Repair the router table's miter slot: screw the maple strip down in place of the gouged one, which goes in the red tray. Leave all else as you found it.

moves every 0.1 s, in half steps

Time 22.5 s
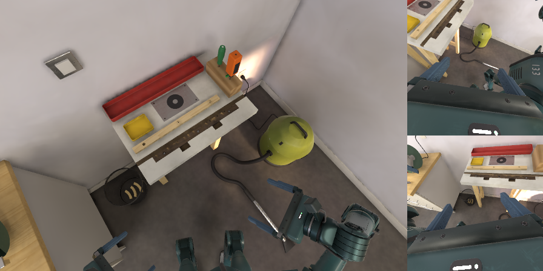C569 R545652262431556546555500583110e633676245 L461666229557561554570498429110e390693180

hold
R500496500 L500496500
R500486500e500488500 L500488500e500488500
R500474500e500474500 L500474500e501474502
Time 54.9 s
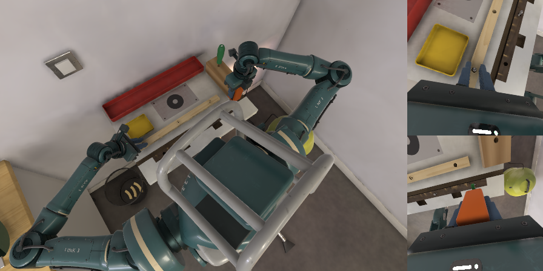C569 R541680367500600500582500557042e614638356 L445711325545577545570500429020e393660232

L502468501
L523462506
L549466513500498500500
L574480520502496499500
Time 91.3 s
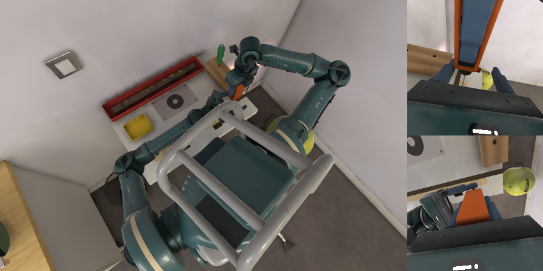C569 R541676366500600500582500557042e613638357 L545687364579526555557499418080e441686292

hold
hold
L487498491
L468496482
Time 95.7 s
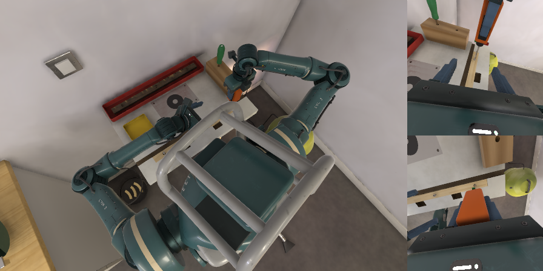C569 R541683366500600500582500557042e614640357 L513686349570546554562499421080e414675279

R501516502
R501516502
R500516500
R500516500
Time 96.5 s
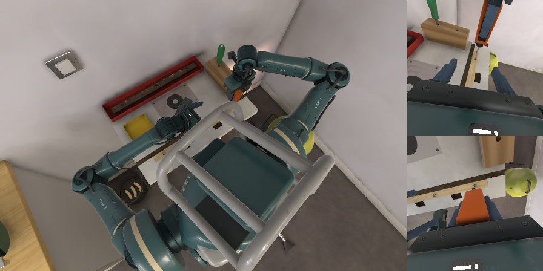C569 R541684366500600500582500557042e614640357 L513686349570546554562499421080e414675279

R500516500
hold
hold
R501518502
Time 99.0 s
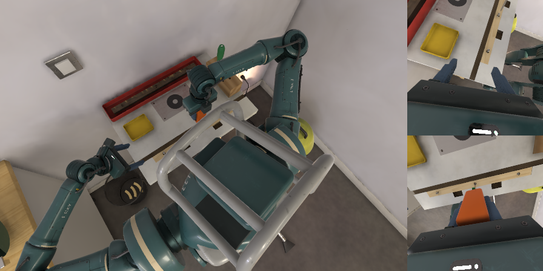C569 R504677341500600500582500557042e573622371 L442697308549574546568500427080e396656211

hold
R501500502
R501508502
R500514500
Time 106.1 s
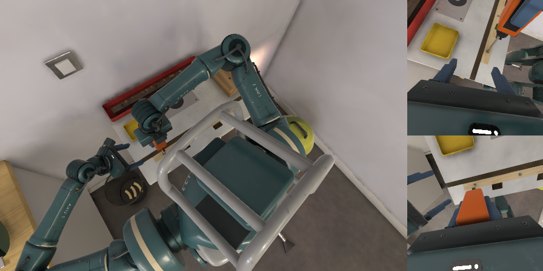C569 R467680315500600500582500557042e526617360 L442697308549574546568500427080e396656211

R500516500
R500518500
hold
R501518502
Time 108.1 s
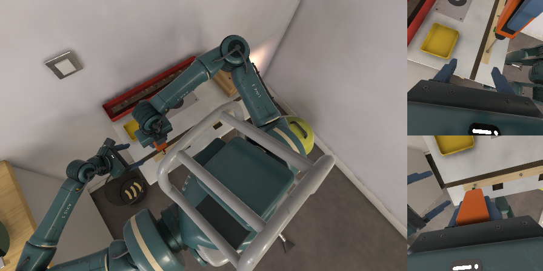C569 R467682315500600500582500557042e526618360 L442697308549574546568500427080e396656211

R500518500
R500518500
hold
R501518502
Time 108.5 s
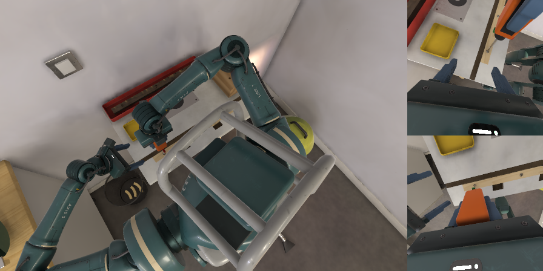C569 R467683315500600501582499557042e526618360 L442697308549574546568500427080e396656211

hold
R501518502
hold
R500518500
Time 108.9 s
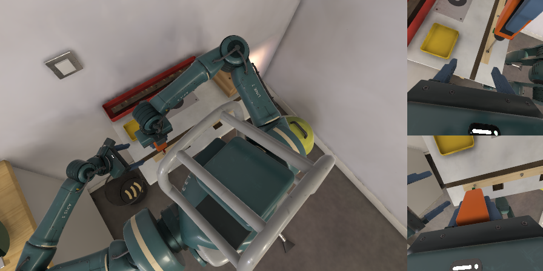C569 R467683315500600500582500557042e526618360 L442697308549574546568500427080e396656211

hold
R500516500
hold
hold
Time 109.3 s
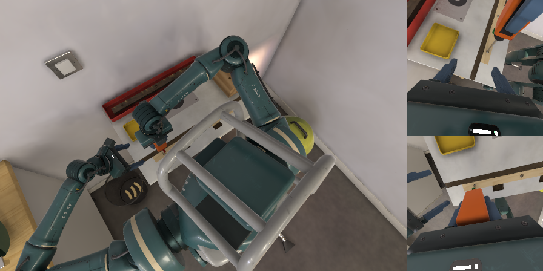C569 R467684315500600501581500559042e526619360 L442697308549574546568500427080e396656211

R501518502
hold
hold
R501510502500500500500 L498502501
R501500502500496500500
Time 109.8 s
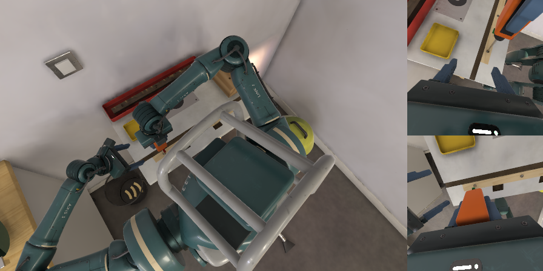C569 R467684315500600500581500559042e526619360 L442697308549574546568500427080e396656211

R500490500500496500500
R503476503500496500500
R516452518500488500500
R534442538500480500500
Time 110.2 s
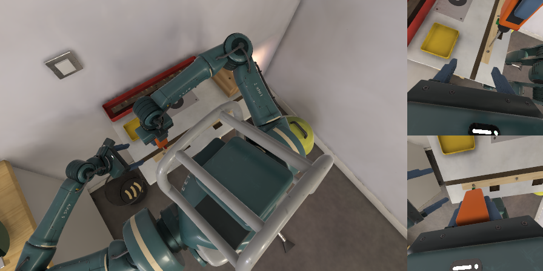C569 R469677318500600500576500565042e528617361 L442697308549574546568500427080e396656211

R552454558500472500500
R561470570500466500500
R565478575499462498500
R565478575499462498500
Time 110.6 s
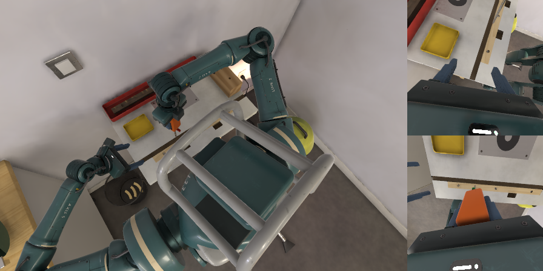C569 R482671333500600500558500582042e545618368 L442697309549574546568500427080e396656211

R567478575500462500500
R567478575502462499500
R565478575502462499500
R565478575499462498500e582516504
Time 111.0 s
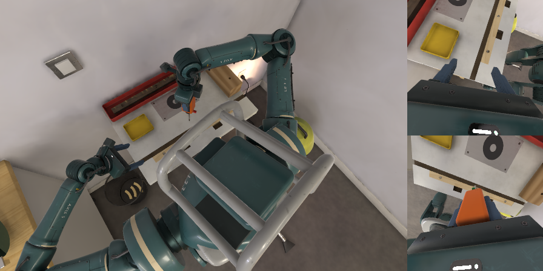C569 R496666348500600500533500594042e564623372 L442697308549574546568500427080e396656211

R565478575499462498500e581516500
R565478575500462500500e574518496
R565478575500462500500e571518492
R565478575502462499500
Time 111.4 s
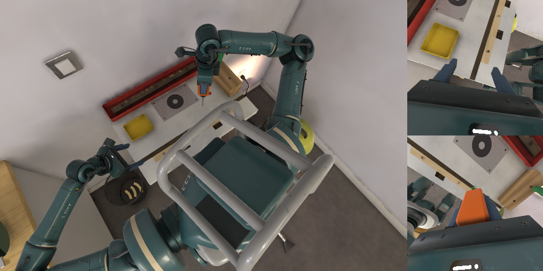C569 R510662364500600499506501600042e580627371 L442697309549574546568500427080e396656211

R565478575502462499500
R565478575500460500500e554510485
R565478575500462500500e549500482
R565478575502462499500e541502484
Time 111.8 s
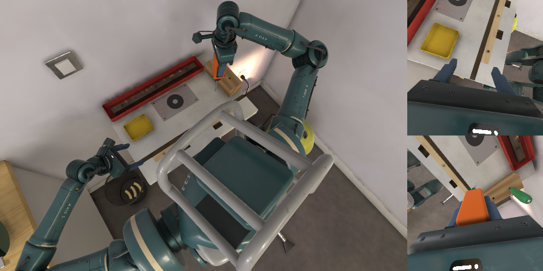C569 R524658380500600499478501598042e592629368 L442697309549574546568500427080e396656211

R564482573502462499500e537500483
R564484573500462500500e529498485
R561488570500462500500e522502490
R553494564502466499500e515506494
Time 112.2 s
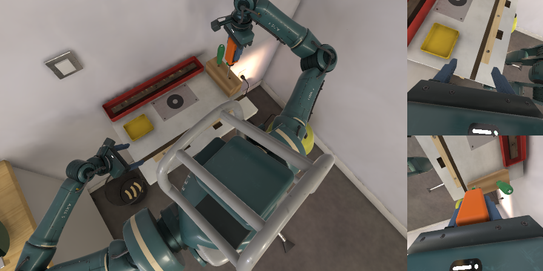C569 R538655395500600499452501588042e599630365 L442697309549574546568500427080e396656211

R537508543502476499500
R519520522501488498500
R507516509499494498500
R499504502500498500500
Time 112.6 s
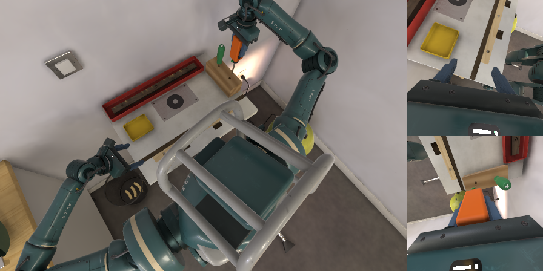C569 R542658400501600499444501583042e601632364 L442697309549574546568500427080e396656211

hold
hold
R499498498
hold
R500510500
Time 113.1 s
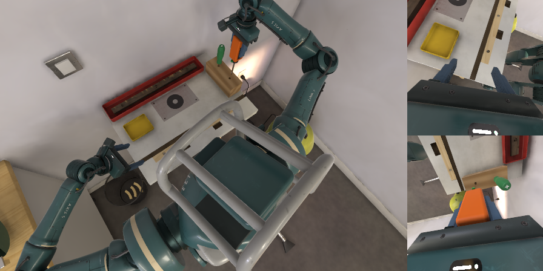C569 R541658400500600499445501583042e601632364 L442697309549574546568500427080e396656211

R498532501
R498550501
R500554500
R500554500
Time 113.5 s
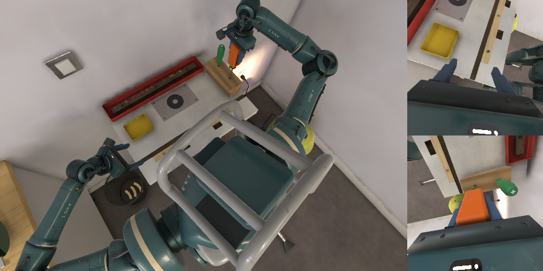C569 R541669400500600499445501583042e603635364 L442697309549574546568500427080e396656211

R499556498
R500552500
R502546499
R502532499
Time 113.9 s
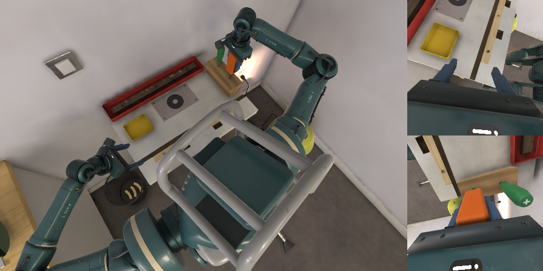C569 R541680400500600499445501583042e605639363 L442697309549574546568500427080e396656211

R499514498
hold
hold
hold
R500498500500500500520
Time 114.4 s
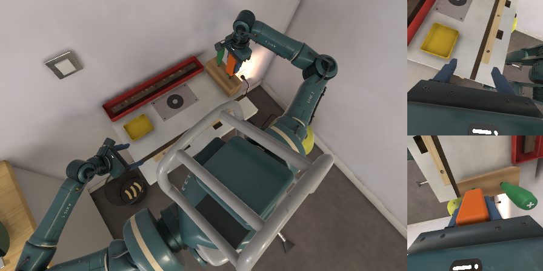C569 R541681400501600500445501583042e605639363 L442697309549574546568500427080e396656211

hold
hold
hold
hold
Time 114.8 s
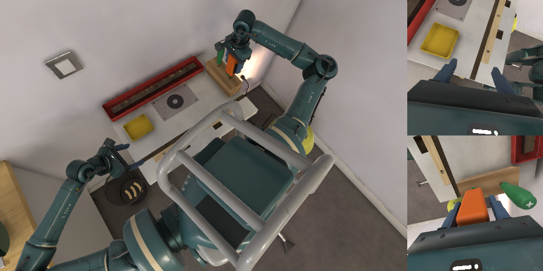C569 R541681400500600500445501583062e605639363 L442697308549574546568500427080e396656211

hold
R502492499
R502478499
R500458500
R498440499e490478503
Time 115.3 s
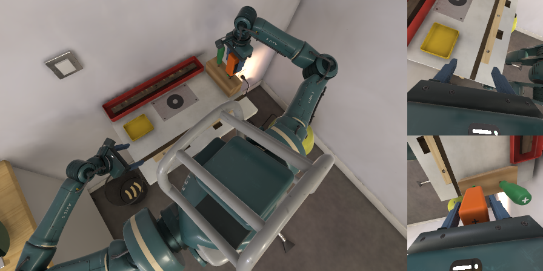C569 R541676400500600500445501583062e605638363 L442697308549574546568500427080e396656211

R499426498e490470501
R502420499
R503420495504500501500
R503422482513500502500
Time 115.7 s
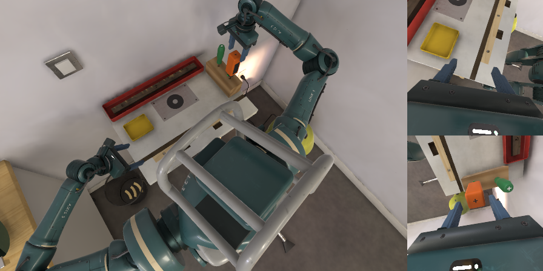C569 R541660399500600501445499583062e602632364 L442697308549574546568500427080e396657211

R506438469524500506500
R509462460533500507500
R508484456536500509500
R510492456538500508500
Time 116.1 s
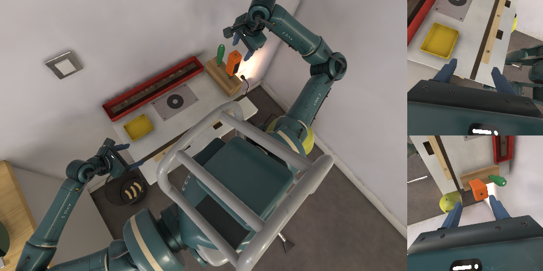C569 R543651392495597522445479581062e609633360 L442697308549574546568500427080e396656211

R510492454538500508500
R510490454538500508500
R507490459533500507500
R505492467526500505500
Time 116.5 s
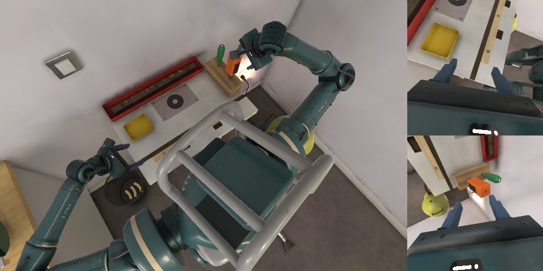C569 R545649382490587548447454572062e616637354 L442697308549574546568500427080e396656211

R504496478516500504500
R503498489507500502500
hold
hold
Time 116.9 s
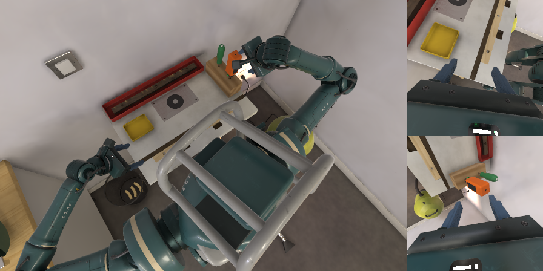C569 R545648379488583555448448568062e618638353 L442697308549574546568500427080e396656211

hold
hold
hold
hold
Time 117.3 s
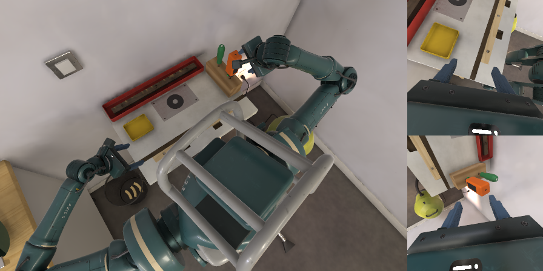C569 R545648379488583555448448568062e618638353 L442697308549574546568500427080e396656211

hold
hold
hold
hold
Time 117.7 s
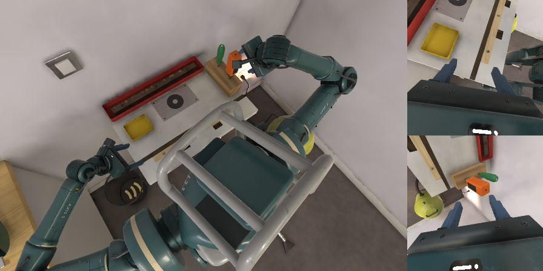C569 R545648379488583555448448568062e618638353 L442697308549574546568500427080e396656211

done
